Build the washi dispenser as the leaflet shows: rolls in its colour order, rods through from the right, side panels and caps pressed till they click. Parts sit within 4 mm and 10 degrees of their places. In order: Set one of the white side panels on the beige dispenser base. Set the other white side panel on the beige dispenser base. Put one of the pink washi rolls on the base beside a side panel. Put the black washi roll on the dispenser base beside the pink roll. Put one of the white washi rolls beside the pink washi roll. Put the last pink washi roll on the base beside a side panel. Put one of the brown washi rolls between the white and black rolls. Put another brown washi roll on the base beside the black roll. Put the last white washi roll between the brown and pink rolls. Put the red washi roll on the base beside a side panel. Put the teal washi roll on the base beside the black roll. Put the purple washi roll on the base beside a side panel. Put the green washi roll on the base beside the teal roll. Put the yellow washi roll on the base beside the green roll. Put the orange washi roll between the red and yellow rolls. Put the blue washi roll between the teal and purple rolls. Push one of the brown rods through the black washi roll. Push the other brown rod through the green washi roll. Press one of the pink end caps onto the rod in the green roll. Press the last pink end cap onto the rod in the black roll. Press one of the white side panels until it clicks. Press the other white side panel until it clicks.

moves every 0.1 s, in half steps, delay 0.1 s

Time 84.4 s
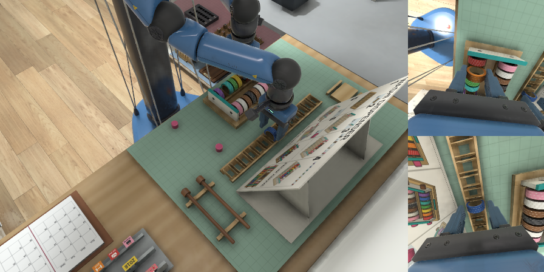C557 R540696381500600500434500575052e470623418 L521689436500600500566500425042e504640513

R500518500 L500530500500500500496
L498522502
L498510502
L500502500
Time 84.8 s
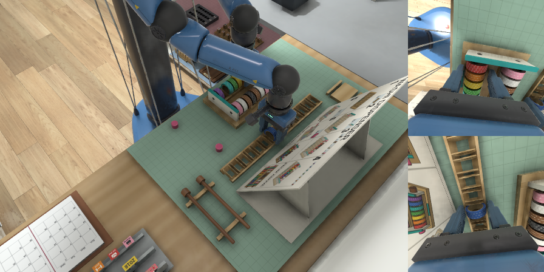C557 R540700381500600500434500575052e471623417 L521696436500600500566500425056e504640513

hold
R500500500500500500486 L500500500500500500509
hold
hold
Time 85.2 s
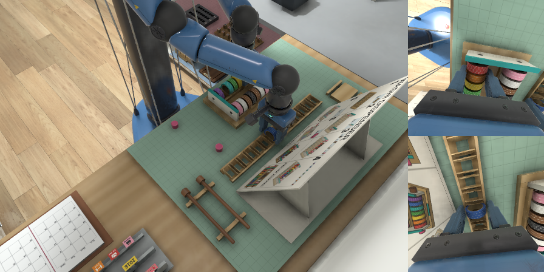C557 R540700381500600500434500575052e471623417 L521696436500600500566500425043e504640513

hold
hold
hold
R500480500 L500484500
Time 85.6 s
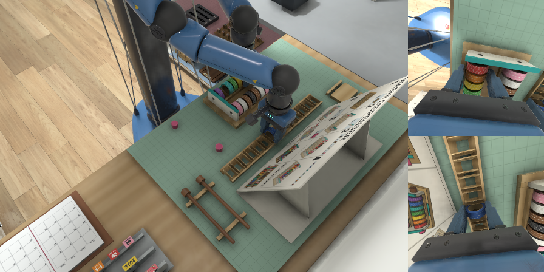C557 R540700381500600500434500575042e471623417 L521696436500600500566500425052e504640513

R500444500 L500456500
R496424504 L506444502
R491424509 L518454505
R482440521 L541472509
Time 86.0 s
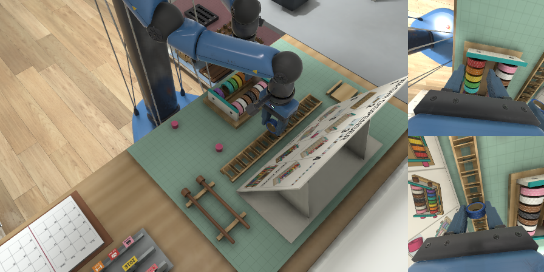C557 R540688382501600499434501575042e469624418 L522687436500600500566500425052e504640513

R471460536 L567486513
R456478554 L590494517
R441492571 L600496520
R432500581 L602494522
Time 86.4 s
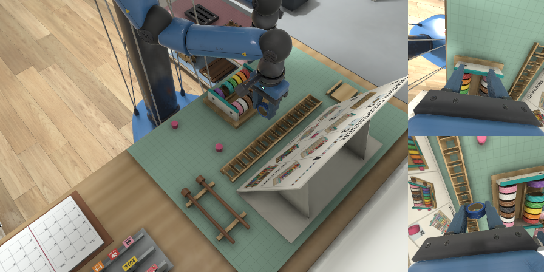C557 R532680391501600499434501575042e462630424 L538685439499600500566500425052e505640511

R428502584 L604494522
R428502584 L604496520
R430502584 L604496520
R436502575 L594496519
